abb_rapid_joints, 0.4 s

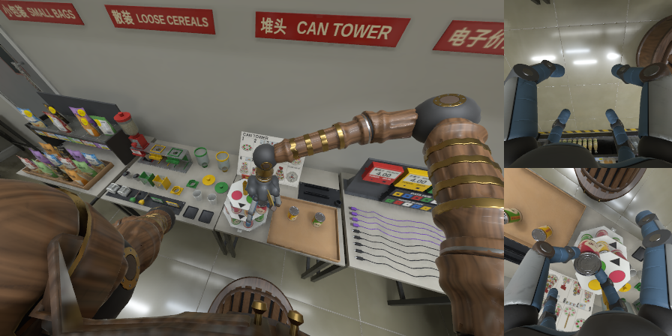R joints 15 98 -111 119 86 -68 31, 479 61 273, 0 -1 -100, 30 95 0, 45, tips 0 -33 178, 116 0 177, 0 32 177, -116 0 177. L joints 33 37 88 94 -37 -94 7, 79 782 26, 0 0 -100, 64 -77 0, 120, tips 0 70 179, 69 0 179, 0 -69 179, -69 0 179. Torso joints 453. Base. Camera 110 20 934, 63 15 -76, 23 -97 0
T_ROB_R: MoveAbsJ [15.1,97.8,-111.4,118.9,86.2,-67.8,30.5], vmax, fine, tool0;
T_ROB_R: g_MoveTo 45.4;
T_ROB_R: Set_thumb [0.0,-33.3,177.8];
T_ROB_R: Set_index [115.9,0.1,176.9];
T_ROB_R: Set_middle [-0.2,31.7,177.3];
T_ROB_R: Set_ring [-116.0,-0.1,176.6];
T_ROB_L: MoveAbsJ [32.8,36.9,88.1,93.6,-37.0,-94.2,6.5], vmax, fine, tool0;
T_ROB_L: g_MoveTo 120.0;
T_ROB_L: Set_thumb [0.0,70.2,179.1];
T_ROB_L: Set_index [69.4,0.0,179.0];
T_ROB_L: Set_middle [0.0,-69.4,179.1];
T_ROB_L: Set_ring [-69.4,0.0,179.0];
Set_torso [453.2];
Set_base [0.0,0.0,0.0];

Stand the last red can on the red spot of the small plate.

T_ROB_R: MoveAbsJ [4.3,96.4,-108.3,106.8,91.0,-70.6,44.3], vmax, fine, tool0;
T_ROB_R: g_MoveTo 30.7;
T_ROB_R: Set_thumb [0.0,-15.3,169.1];
T_ROB_R: Set_index [116.4,0.1,176.2];
T_ROB_R: Set_middle [-0.1,5.6,163.8];
T_ROB_R: Set_ring [-115.9,-0.1,176.7];
T_ROB_L: MoveAbsJ [32.7,36.9,88.2,93.8,-37.0,-94.2,6.5], vmax, fine, tool0;
T_ROB_L: g_MoveTo 120.6;
T_ROB_L: Set_thumb [0.0,70.0,179.1];
T_ROB_L: Set_index [69.8,0.0,179.1];
T_ROB_L: Set_middle [0.0,-69.8,179.1];
T_ROB_L: Set_ring [-69.8,0.0,179.1];
Set_base [-0.1,0.0,0.0];
